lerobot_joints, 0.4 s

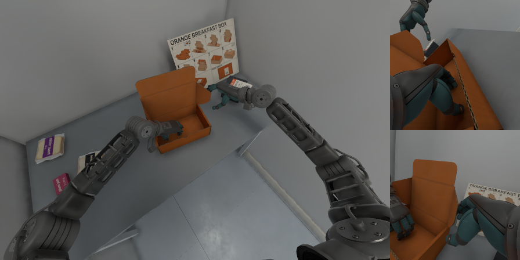R joints 13 52 -9 108 77 -43 3, 583 -268 945, 27 52 -81, 88 21 42, 51, tips 15 14 124, 21 82 125, 4 79 126, -12 79 121. L joints 59 19 -71 83 71 -56 -33, 555 -58 818, 16 1 -99, -10 99 -1, 48, tips 15 -15 124, 21 -76 125, 4 -79 125, -12 -80 122. Torso joints 288. Base. Camera 221 -27 1435, 45 -20 -87, -41 -91 0
{"right_j1.pos": 12.9, "right_j2.pos": 51.8, "right_j3.pos": -8.7, "right_j4.pos": 108.2, "right_j5.pos": 77.3, "right_j6.pos": -42.7, "right_j7.pos": 3.4, "right_grip.pos": 53, "right_thumb_x.pos": 14.8, "right_thumb_y.pos": 14.4, "right_thumb_z.pos": 124.3, "right_index_x.pos": 20.6, "right_index_y.pos": 81.6, "right_index_z.pos": 125.1, "right_middle_x.pos": 4.1, "right_middle_y.pos": 79.1, "right_middle_z.pos": 125.5, "right_ring_x.pos": -12.1, "right_ring_y.pos": 79.4, "right_ring_z.pos": 121.1, "left_j1.pos": 59.0, "left_j2.pos": 19.4, "left_j3.pos": -70.9, "left_j4.pos": 82.6, "left_j5.pos": 71.3, "left_j6.pos": -56.1, "left_j7.pos": -32.6, "left_grip.pos": 50, "left_thumb_x.pos": 14.9, "left_thumb_y.pos": -15.0, "left_thumb_z.pos": 124.4, "left_index_x.pos": 20.8, "left_index_y.pos": -76.4, "left_index_z.pos": 125.3, "left_middle_x.pos": 4.4, "left_middle_y.pos": -79.3, "left_middle_z.pos": 125.3, "left_ring_x.pos": -12.3, "left_ring_y.pos": -79.7, "left_ring_z.pos": 122.1, "t1.pos": 287.7, "forward.pos": 0.0, "left.pos": 0.0, "turn_left.pos": 0.0}

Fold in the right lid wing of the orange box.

{"right_j1.pos": 1.7, "right_j2.pos": 37.1, "right_j3.pos": -7.0, "right_j4.pos": 115.7, "right_j5.pos": 55.7, "right_j6.pos": -23.0, "right_j7.pos": -4.2, "right_grip.pos": 51, "right_thumb_x.pos": 14.7, "right_thumb_y.pos": 14.5, "right_thumb_z.pos": 124.3, "right_index_x.pos": 21.4, "right_index_y.pos": 77.3, "right_index_z.pos": 126.1, "right_middle_x.pos": 4.2, "right_middle_y.pos": 78.7, "right_middle_z.pos": 125.6, "right_ring_x.pos": -12.1, "right_ring_y.pos": 78.9, "right_ring_z.pos": 121.2, "left_j1.pos": 58.8, "left_j2.pos": 18.7, "left_j3.pos": -72.1, "left_j4.pos": 81.6, "left_j5.pos": 69.8, "left_j6.pos": -56.1, "left_j7.pos": -31.9, "left_grip.pos": 62, "left_thumb_x.pos": 15.1, "left_thumb_y.pos": -14.5, "left_thumb_z.pos": 124.5, "left_index_x.pos": 20.7, "left_index_y.pos": -97.5, "left_index_z.pos": 125.3, "left_middle_x.pos": 4.4, "left_middle_y.pos": -79.2, "left_middle_z.pos": 125.3, "left_ring_x.pos": -12.3, "left_ring_y.pos": -80.1, "left_ring_z.pos": 121.4, "t1.pos": 287.7, "forward.pos": -0.2, "left.pos": -0.1, "turn_left.pos": 0.0}
